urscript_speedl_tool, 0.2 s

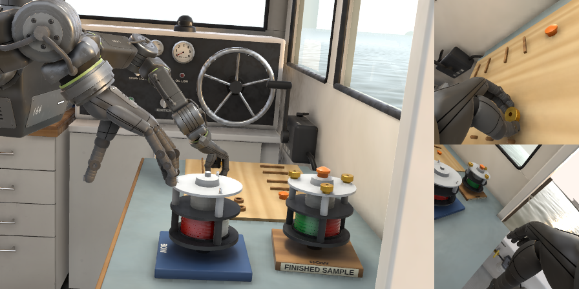R -97 198 644, 0 100 1, 97 0 23, 81, tips 13 -10 103, 18 89 104, 3 90 105, -11 90 102, -24 88 86. L 27 441 1462, 0 100 0, -84 0 -55, 21, tips 13 -19 105, 20 -54 106, 5 -51 105, -9 -34 55, -18 -33 50. Base. Camera 467, 2 23 97, 100 -7 0

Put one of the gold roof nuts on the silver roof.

speedl(in_tool([0.000, 0.000, 0.000, 0.00, 0.00, 0.00]), a=5) # right
rq_move(0) # right
set_thumb([0.000, 0.000, 0.000]) # right
set_index([0.000, 0.000, 0.000]) # right
set_middle([0.000, 0.000, 0.000]) # right
set_ring([0.000, 0.000, 0.000]) # right
set_little([0.000, 0.000, 0.000]) # right
speedl(in_tool([0.000, 0.000, 0.000, 0.00, 0.00, 0.00]), a=5) # left
rq_move(241) # left
set_thumb([-0.001, -0.023, -0.004]) # left
set_index([0.000, 0.022, -0.005]) # left
set_middle([0.000, -0.014, -0.003]) # left
set_ring([-0.002, 0.000, -0.005]) # left
set_little([-0.003, 0.000, -0.005]) # left
set_base([0.000, 0.000, 0.00])
